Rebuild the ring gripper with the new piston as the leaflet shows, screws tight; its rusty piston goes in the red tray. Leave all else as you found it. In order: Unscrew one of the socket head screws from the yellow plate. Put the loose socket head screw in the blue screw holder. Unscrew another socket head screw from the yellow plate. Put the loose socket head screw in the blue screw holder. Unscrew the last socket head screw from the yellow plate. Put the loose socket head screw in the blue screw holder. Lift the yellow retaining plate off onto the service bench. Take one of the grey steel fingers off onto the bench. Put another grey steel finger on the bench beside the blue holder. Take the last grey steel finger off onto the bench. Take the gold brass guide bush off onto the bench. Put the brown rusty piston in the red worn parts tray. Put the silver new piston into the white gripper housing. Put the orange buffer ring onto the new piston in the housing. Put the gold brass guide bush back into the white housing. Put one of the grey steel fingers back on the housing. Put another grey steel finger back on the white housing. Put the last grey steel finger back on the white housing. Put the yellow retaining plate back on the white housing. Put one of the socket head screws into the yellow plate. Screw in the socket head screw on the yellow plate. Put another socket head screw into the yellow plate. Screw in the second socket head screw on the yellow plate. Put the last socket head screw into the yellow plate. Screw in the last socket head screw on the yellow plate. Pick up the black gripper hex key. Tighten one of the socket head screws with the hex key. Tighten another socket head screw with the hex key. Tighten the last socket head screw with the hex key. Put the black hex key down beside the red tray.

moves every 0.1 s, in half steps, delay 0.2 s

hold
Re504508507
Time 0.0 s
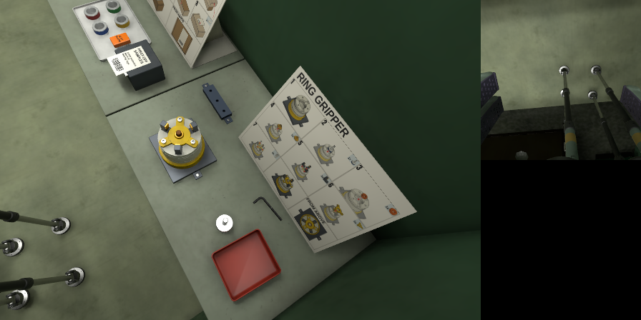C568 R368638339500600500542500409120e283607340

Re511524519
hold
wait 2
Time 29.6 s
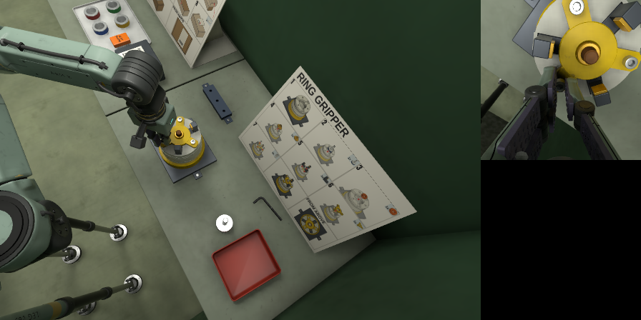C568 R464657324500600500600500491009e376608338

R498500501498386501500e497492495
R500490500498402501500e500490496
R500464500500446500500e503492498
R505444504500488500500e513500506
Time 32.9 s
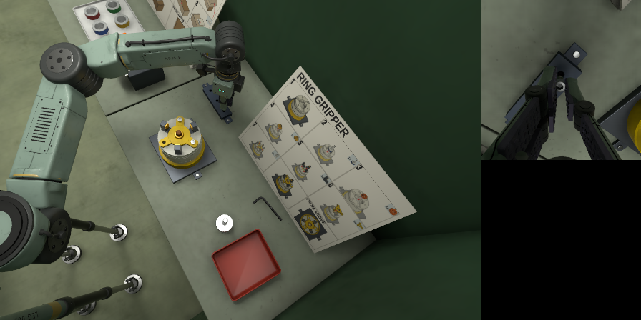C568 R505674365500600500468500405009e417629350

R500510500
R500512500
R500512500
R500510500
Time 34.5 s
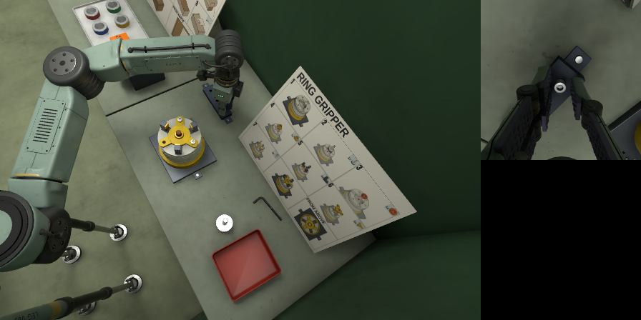C568 R505680365500600500468500405021e416632351

R499470498
R496444498500504500500e501468495
R488430491500514500500e496460493
R479434484501530502500e487466494
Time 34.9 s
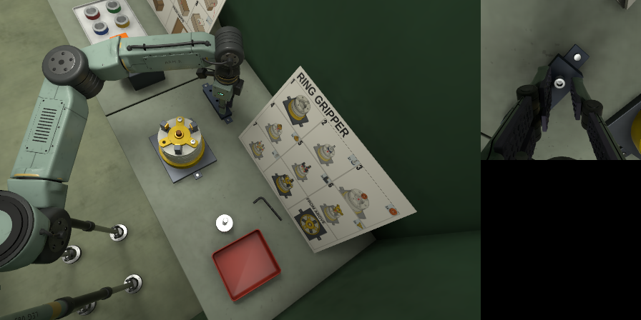C568 R505674365500600500467500406021e416628350

R473446478500566500500e479472496
R467454475500598500500e468464493
R458460469500614500500e462472495
R454464465500616500500e458482495
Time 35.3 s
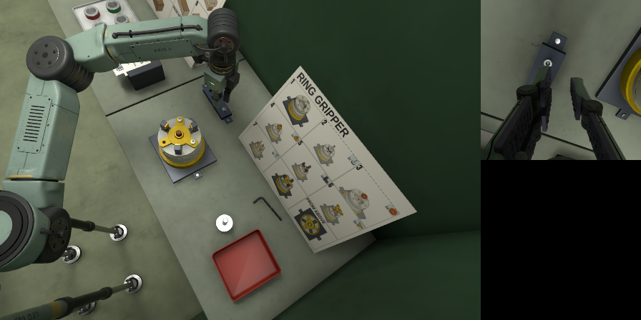C568 R499661360501600500429501430021e411621349

R454468465498616501500e457480493
R454468465499616503500e459486494
R454468465500614500500e457480490
R454470465498612501500e457484490
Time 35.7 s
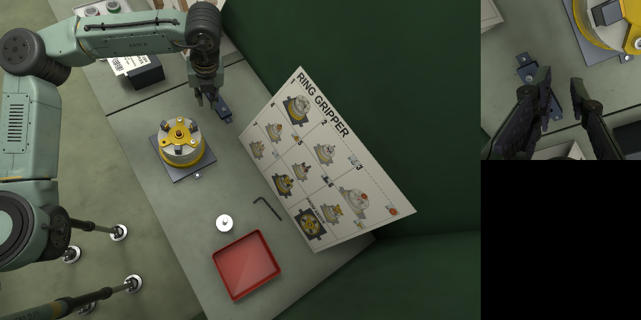C568 R489654353500600500400500509021e402617347

R452468466498614501500e458480488
R455472466498612501500e463492492
R461484469500608500500e475516501
R469502474500596500500e481532507
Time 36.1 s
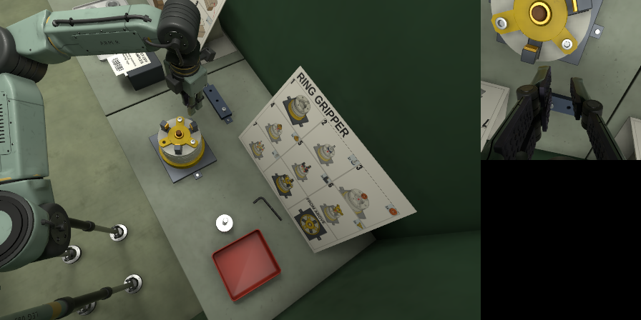C568 R479647345500600500440500580021e392614345

R479526484498556501500e479518500
R487544489499520503500e475498494
R492548495e482502497
R497542499e489512502
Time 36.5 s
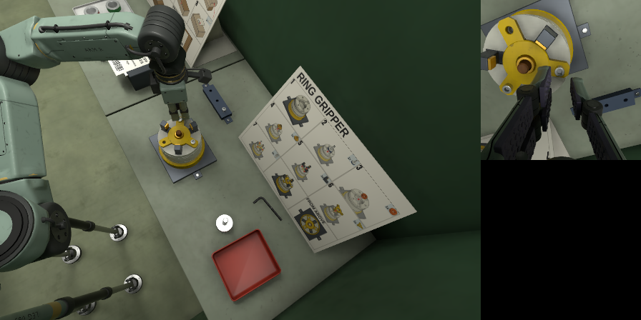C568 R474652341500600500482500598021e387617345

R500524500
hold
R500500500
hold
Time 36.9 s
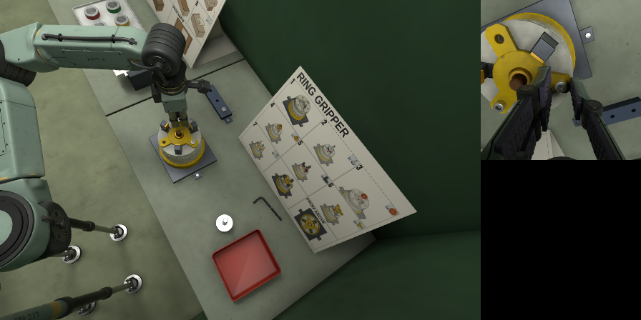C568 R473657341500600500482500598021e386619345

hold
R500500500500500500479
hold
hold
hold
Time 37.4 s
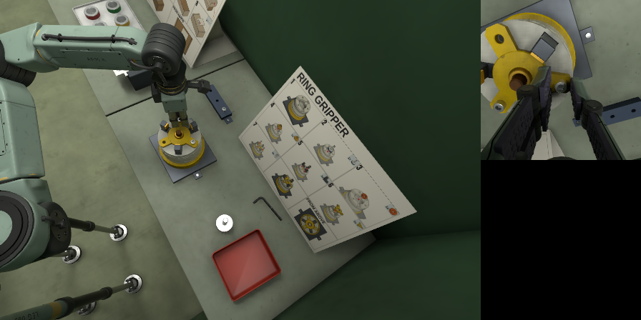C568 R473658341500600500482500598017e386619345

hold
hold
hold
R502500499499470498500
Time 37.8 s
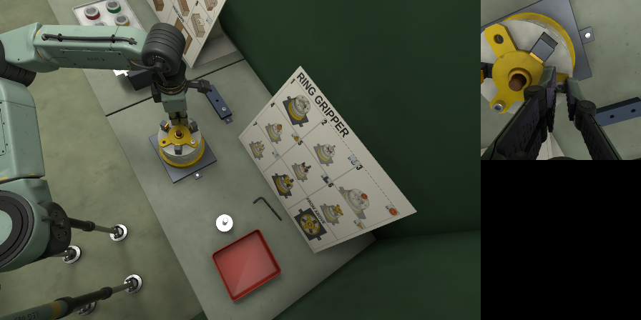C568 R473658341500600500482500598011e386619345

R502498499499424498500e493470488
R502498499500394500500
R502498499500386500500e492452479
R500498500500384500500e494468485
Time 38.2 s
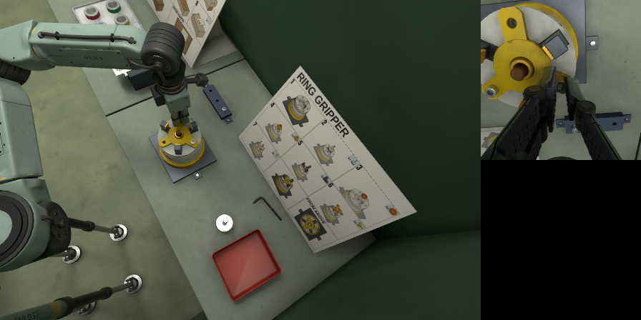C568 R473658341500600500439500579010e385614344

R500498500500386500500
R500498500500384500500e501492497
R501498502500384500500e501494497
R501498502500384500500e501504502
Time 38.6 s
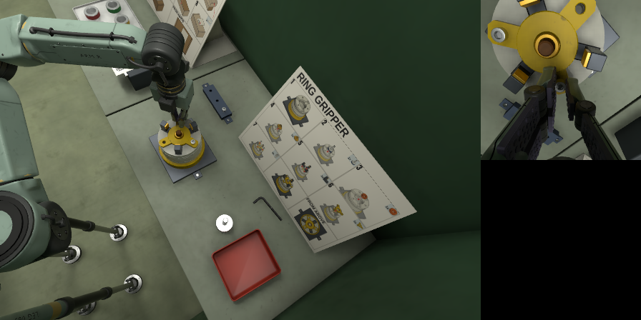C568 R473658341500600500400500505010e384609341

R501498502500384500500
R501498502500384500500e503500501
R501498502501384502500e502506503
R501498502501386502500e500498500
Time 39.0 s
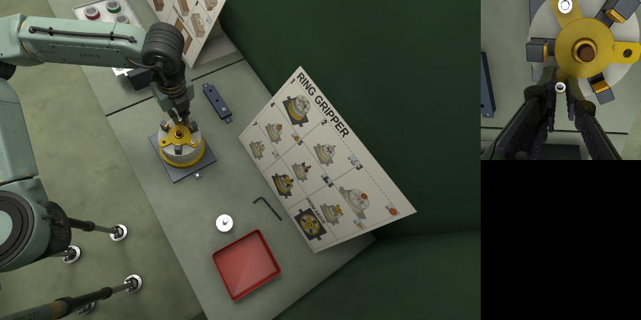C568 R473657341500600499432500427010e384609341

R499498503500386500500e500500500
R499498503500386500500e499496498
R499498503500384500500e500502500
R498498501501386502500e500500500
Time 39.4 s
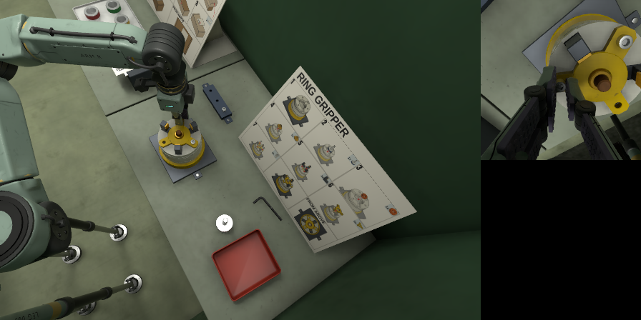C568 R473657341500600499511499401010e384609341

R498498501501384502500e500498500
R498498501500386500500e498502501
R498498501500384500500e499496498
R498498501500382500500e500502500
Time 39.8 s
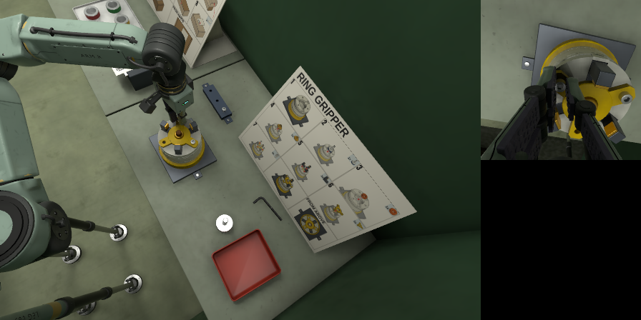C568 R474657341500600500582500443010e384609341

R498498501498384501500e499496498
R497498499498384501500e500500500
R497498499500384500500e501502502
R497498499500386500500e499498498
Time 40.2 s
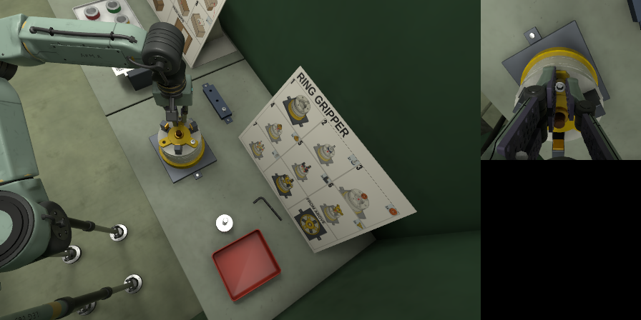C568 R474657341500600500596500526010e384609341

R497498499498388501500e503502501
R499498498498416501500e502506503
R499498498500462500500
R499498498500490500500
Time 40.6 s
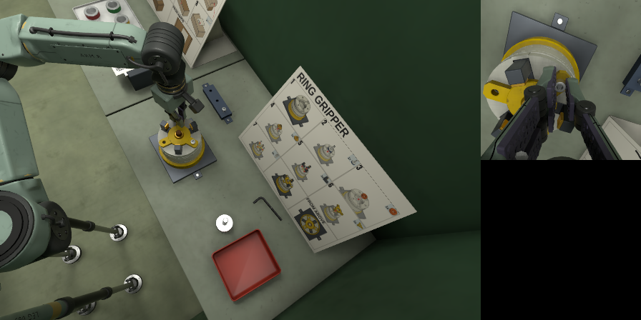C568 R473657341500600500548500588010e384609341

hold
R499498498500500500510
R499498498500502500508
hold
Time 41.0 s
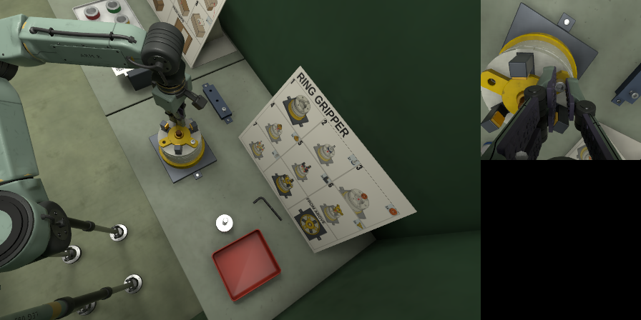C568 R473657341500600500546500589011e384609341

hold
hold
R500502500498530501500
R500500500500576500500
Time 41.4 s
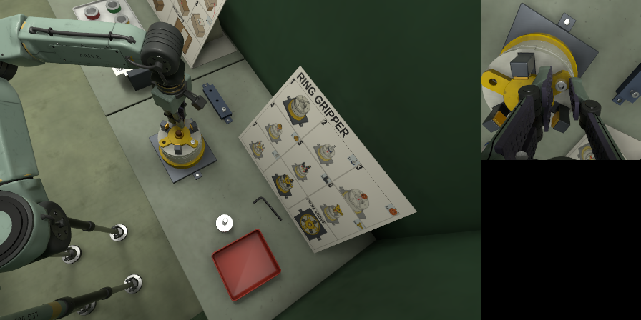C568 R473657341500600500547500588018e384609341

R501500502500604500500
R500500500501614502500e512538516
R500502500501612502500e504506502
R500500500500614500500e498492497
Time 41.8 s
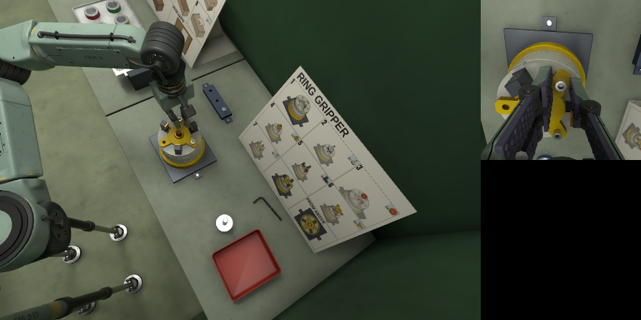C568 R473657341500600500592500539018e386618345

R500500500500614500500e497498499
R500500500500614500500e500500500
R500500500500614500500e500500500
R500500500500614500500e500500500
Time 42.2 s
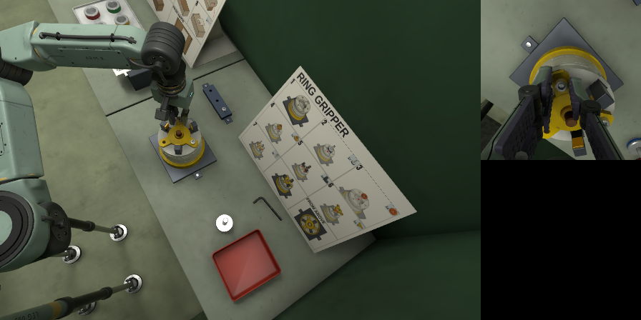C568 R473657341500600500589500455018e385617345

R500500500500614500500e498502501
R500500500500612500500e498502501
R500500500500614500500e501504502
R500500500500614500500e498492497
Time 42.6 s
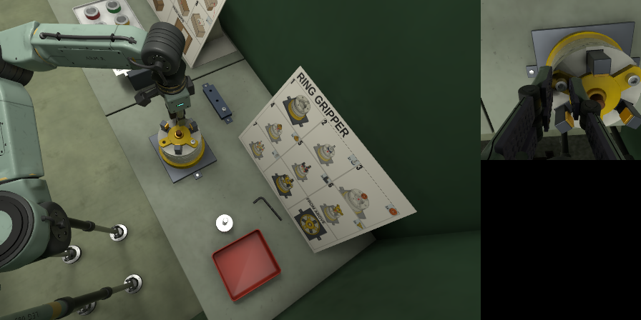C568 R473657341500600500525500403018e385617345

R500500500500614500500e500500500
R500498500502616499500e499496498
R502500499500614500500e501504502
R500500500500614500500e500500500
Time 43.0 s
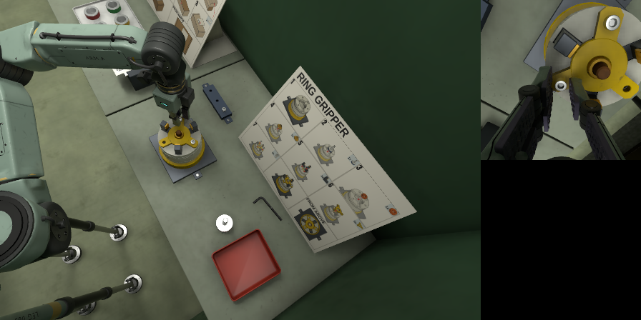C568 R473657341500600500443500418018e385617345

R500500500500612500500e501504502
R498500501500616500500e496494498
R500500500500616500500e500500500
R500500500500614500500e496494498
